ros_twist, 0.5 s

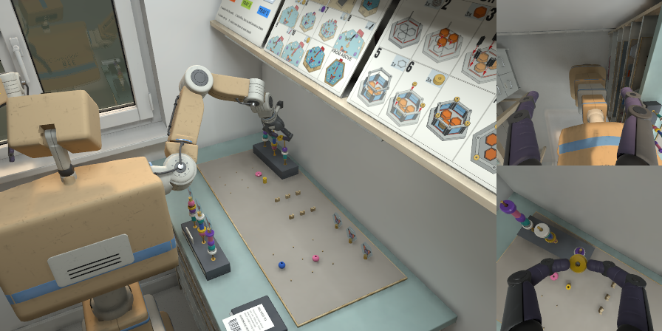R 280 -753 187, 25 -46 -86, -88 -48 0, 23, tips 0 -21 130, 0 18 131. L 398 98 320, 0 0 -100, 0 -100 0, 126, tips 0 75 146, 0 -74 147. Base. Camera -953 -87 1001, 77 -32 -56, -42 -91 -5

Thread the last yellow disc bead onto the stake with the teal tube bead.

right_twist: {linear: {x: 0.015, y: -0.042, z: -0.002}, angular: {x: 0.00, y: 0.00, z: 0.00}}
right_gripper: {position: 0.020}
right_thumb: {thumb_x: 0.000, thumb_y: 0.000, thumb_z: 0.000}
right_index: {index_x: 0.000, index_y: 0.000, index_z: 0.000}
left_twist: {linear: {x: 0.000, y: -0.001, z: 0.000}, angular: {x: 0.00, y: 0.00, z: 0.00}}
left_gripper: {position: 0.126}
left_thumb: {thumb_x: 0.000, thumb_y: 0.000, thumb_z: 0.000}
left_index: {index_x: 0.000, index_y: 0.000, index_z: 0.000}
cmd_vel: {linear: {x: 0.000, y: 0.000}, angular: {z: 0.000}}
